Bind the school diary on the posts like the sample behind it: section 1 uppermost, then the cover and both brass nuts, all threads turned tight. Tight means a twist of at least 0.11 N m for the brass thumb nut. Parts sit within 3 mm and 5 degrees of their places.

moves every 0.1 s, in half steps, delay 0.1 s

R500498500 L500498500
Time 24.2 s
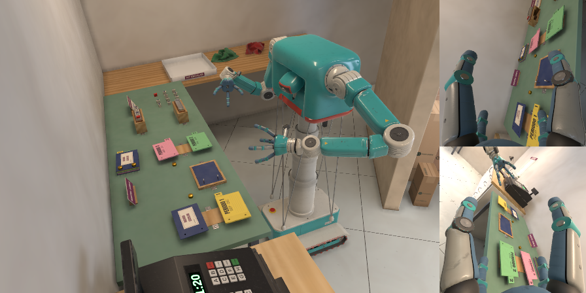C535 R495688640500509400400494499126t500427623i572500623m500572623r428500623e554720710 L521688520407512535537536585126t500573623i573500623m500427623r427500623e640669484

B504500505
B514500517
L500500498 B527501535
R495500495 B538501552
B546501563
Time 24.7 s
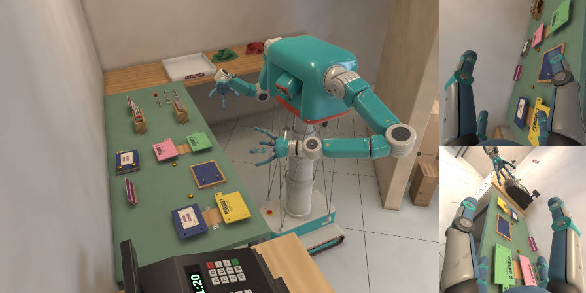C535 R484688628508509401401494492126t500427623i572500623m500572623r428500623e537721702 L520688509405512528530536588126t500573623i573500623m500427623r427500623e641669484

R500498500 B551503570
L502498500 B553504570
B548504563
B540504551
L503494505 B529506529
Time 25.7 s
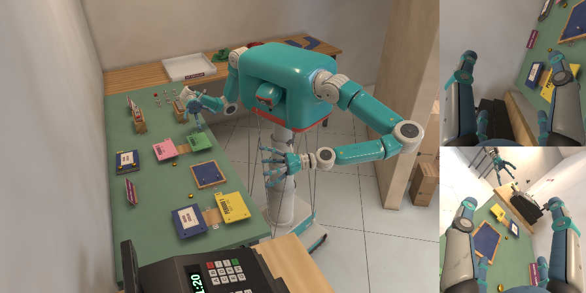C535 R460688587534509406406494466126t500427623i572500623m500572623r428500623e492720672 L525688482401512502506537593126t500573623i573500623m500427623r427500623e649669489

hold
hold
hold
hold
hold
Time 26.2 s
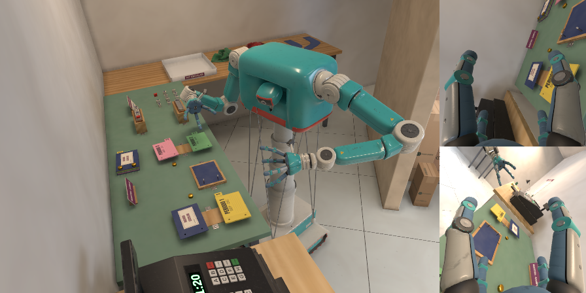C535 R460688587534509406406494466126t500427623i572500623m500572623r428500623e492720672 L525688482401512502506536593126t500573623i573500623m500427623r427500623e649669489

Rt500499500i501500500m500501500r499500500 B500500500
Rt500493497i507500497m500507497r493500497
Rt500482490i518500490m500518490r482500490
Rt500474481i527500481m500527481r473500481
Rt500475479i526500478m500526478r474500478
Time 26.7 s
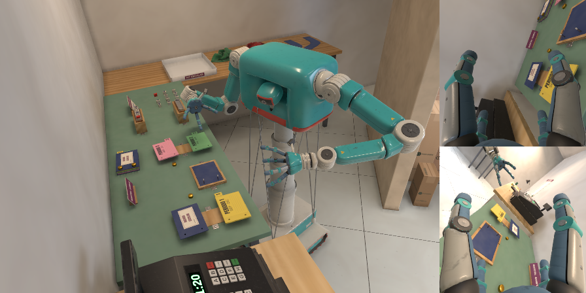C535 R461688587534509406406494466126t500411614i588500615m500588615r412500615e492720673 L525688482401512502506536593126t500573623i573500623m500427623r427500623e649669489

hold
hold
hold
Rm500504495
R496498501502500500500t500503503i500500501m500500501r500500501
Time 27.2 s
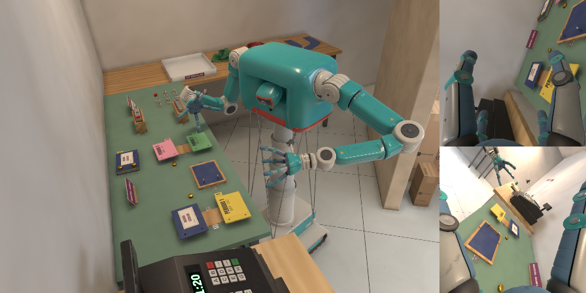C535 R460688587534509406406494466126t500395599i601500603m500602603r399500603e492720672 L525688482401512502506536593126t500573623i573500623m500427623r427500623e649669489

R482504500508500498500t500511509i494500505m500494505r506500505
R461510501520502497500t500505506i496500505m500495505r504500505
R434518499540504495500t500497497i498500502m500498502r502500502
R416522499556508493500t500500498i496500503m500496503r504500503
R409522498566514493500t500503502i491500507m500491507r509500507
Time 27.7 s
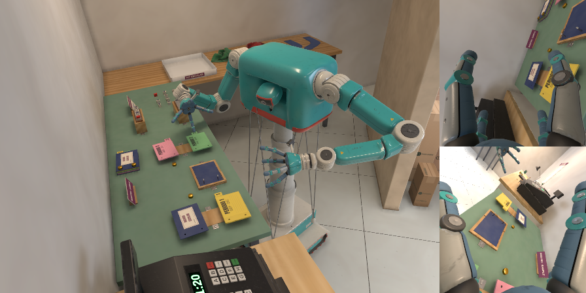C535 R447693587532533411405506468126t500401606i597500607m500597607r403500607e476713674 L525688482401512502506536593126t500573623i573500623m500427623r427500623e649669489

R411522498572518492500t500509507i474500515m500475515r526500515e389426489
R414522499576522493500t500500499i499500500m500499500r501500500e398420474
R418524498575526497500t500500499i505500496m500505496r495500496
R421530497572530502500t500499498
R427540496571534504500t500501500e433420460
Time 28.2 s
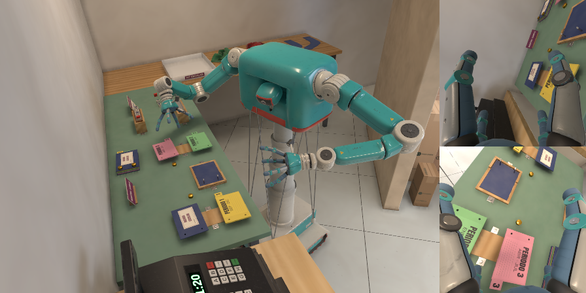C535 R424702587519583447403523500126t500406609i591500611m500591611r409500611e450692667 L525688482401512502506536593126t500573623i573500623m500427623r427500623e649669489

R432554497570536509500e448430450
R438570498566536512500e462444443
R456584498556532512500e478466441
R471586498544524513500e494490448
R485570499525512509500
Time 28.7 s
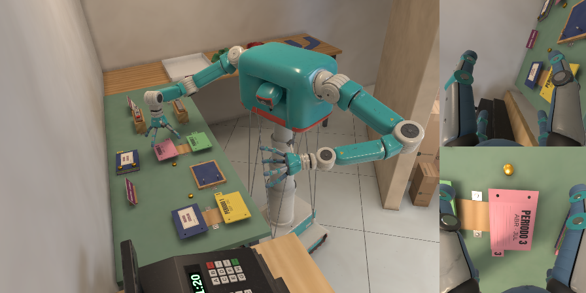C535 R409722587502600497407503537126t500407609i593500610m500593610r407500610e441680653 L525688482401512502506536593126t500573623i573500623m500427623r427500623e649669489

R496548501
R500524502
hold
hold
hold
hold
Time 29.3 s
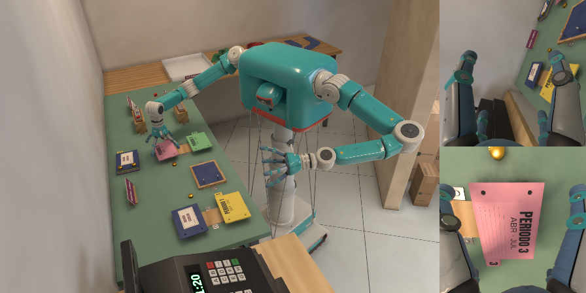C535 R409729587500600500407500538126t500407609i593500610m500593610r407500610e442682651 L525688482401512502506536593126t500573623i573500623m500427623r427500623e649669489

R502496502
R502494502
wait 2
R502500500
R506510501
R512522499
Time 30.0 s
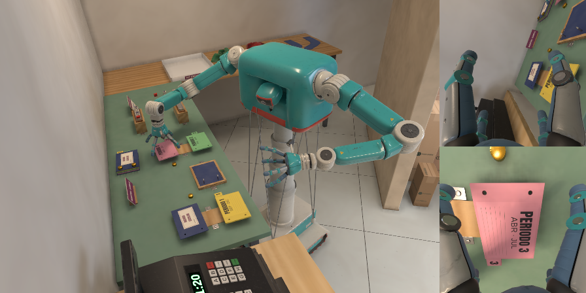C535 R409729587500600500407500538126t500407609i593500610m500593610r407500610e442682652 L525688482401512502506536593126t500573623i573500623m500427623r427500623e649669489

R512526499
R508522500
R504518501
R502516502
hold
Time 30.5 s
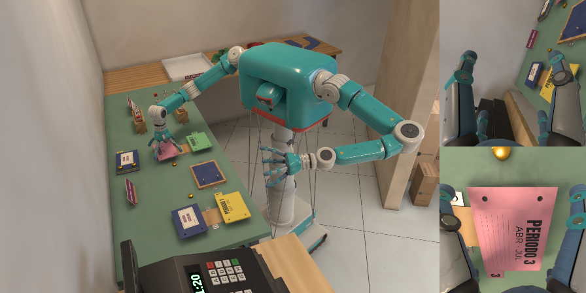C535 R411735586500600500407500538126t500407609i593500610m500593610r407500610e444685652 L525688482401512502506536593126t500573623i573500623m500427623r427500623e649669489

hold
R500498500
hold
Rt500504503i496500502m500496502r504500502
Rt500511509i488500508m500488508r512500508
Rt500511509i488500508r512500508
Rt500511508i488500508m500489507r512500508
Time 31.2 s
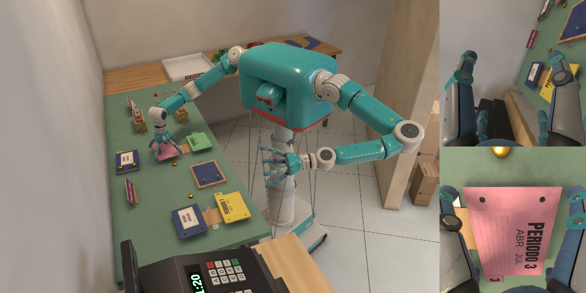C535 R411736586500600500407500538126t500413614i587500614m500587614r413500614e444685652 L525688482401512502506536593126t500573623i573500623m500427623r427500623e649669489

Rt500502501i496500502m500495502r504500502
Rt500507503i489500505m500488506r511500505
Rt500513505i479500508m500478508r521500508
Rt500517507i473500509m500473509r527500509
Rt500516506r527500508
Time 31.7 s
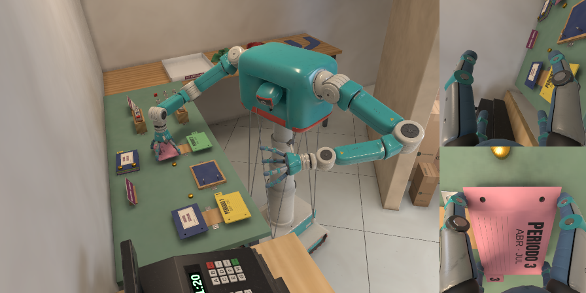C535 R411736586500600500407500538126t500420619i580500619m500580618r421500619e444685652 L525688482401512502506536593126t500573623i573500623m500427623r427500623e649669489

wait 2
R500490500m500474508r525500508
R502476500
R509454494
R521444485
R543454465
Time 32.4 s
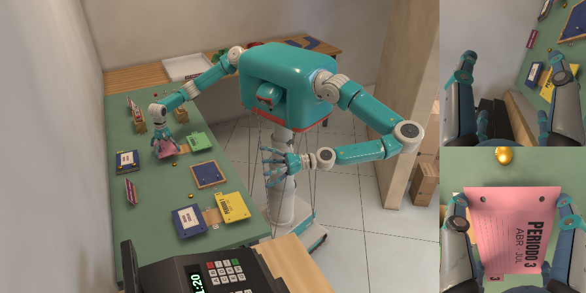C535 R413728585500600500407500538126t500421619i579500619m500580618r421500619e443683651 L525688482401512502506536593126t500573623i573500623m500427623r427500623e649669489

R568476447500502500500
R580490437502504498500e511510457
R581496434500504498500e504496456
R581498434500504500500e508498453
R582498436500504500500e511496448
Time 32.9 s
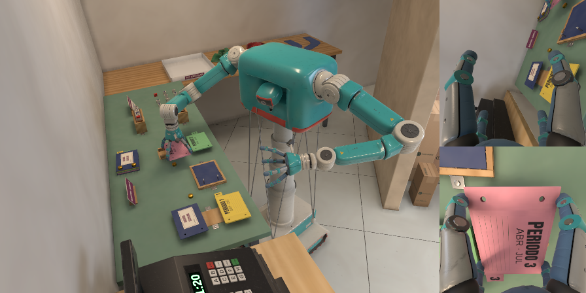C535 R433725569500600500409500541126t500421619i579500619m500580618r421500619e445684640 L525688482401512502506536593126t500573623i573500623m500427623r427500623e649669489

R582498436500504500500e512494444
R581496434500506500500e519498440
R581498434e528506436
R580500437500504498500e534506435
R574504440e536504441
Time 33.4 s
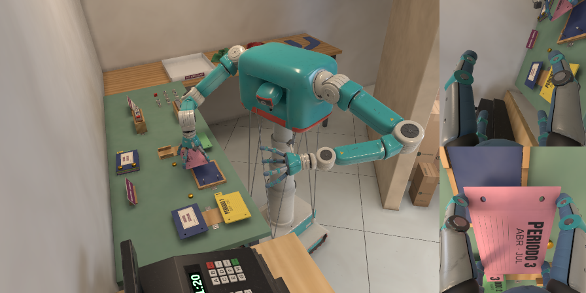C535 R455725551500600500410500544126t500421619i579500619m500580618r421500619e451684623 L525688482401512502506536593126t500573623i573500623m500427623r427500623e649669489

R566510448
R545516465
R525520482
R509514494
hold
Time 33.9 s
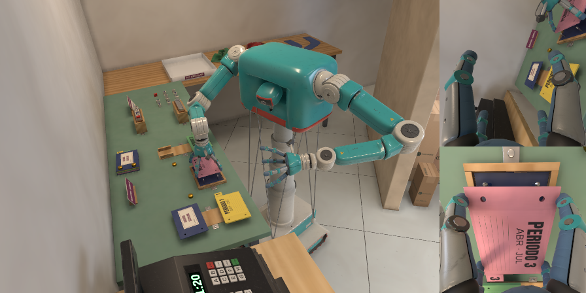C535 R465730543500600500411500545126t500421619i579500619m500580618r421500619e457685615 L525688482401512502506536593126t500573623i573500623m500427623r427500623e649669489

hold
hold
R503496495
R506496488
R507498484
R505500487
